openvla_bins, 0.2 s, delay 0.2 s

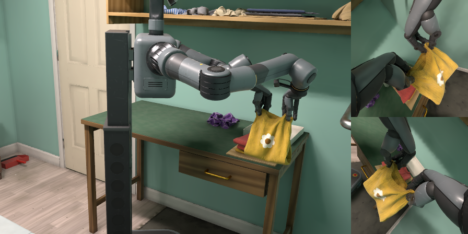R 437 3 1360, -2 96 28, 13 -28 95, 0, tips 15 43 121, 24 57 124, 6 60 125, -13 52 121. L 348 -19 1425, -3 95 30, -90 11 -43, 0, tips 19 -42 122, 25 -59 125, 6 -58 125, -13 -52 121. Base. Camera 637, 3 -96 -29

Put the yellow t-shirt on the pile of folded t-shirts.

127 128 127 129 129 128 1 128 128 128 128 128 128 128 128 128 128 128 128 128 128 128 128 128 128 0 128 128 128 128 128 128 128 128 128 128 128 128 128 128 132
